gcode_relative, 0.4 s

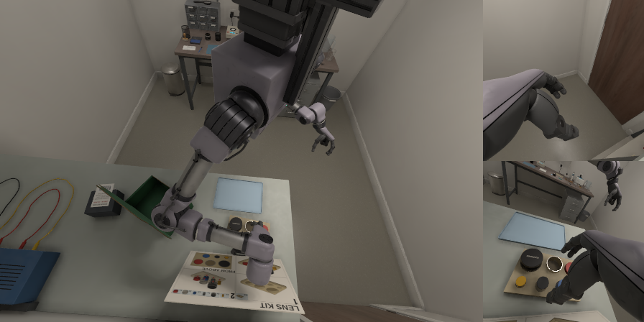R 234 -316 131, -20 -6 -98, -18 98 -3, 83, tips 15 -3 124, 25 96 125, 5 95 125, -11 40 66, -27 38 59. L 295 278 156, 20 -49 -85, -88 -47 7, 70, tips 15 -4 124, 24 -89 125, 5 -90 125, -11 -40 66, -27 -38 60. Base. Camera 226 -461 938, -26 45 -86, 80 60 7

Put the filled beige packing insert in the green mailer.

T1 G91 G1 X-4.3 Y-2.3 Z-21.1 A1.6 B0.0 C4.2 S82.5
T2 G91 G1 X0.0 Y0.0 Z0.0 A0.0 B0.0 C0.0 S69.5
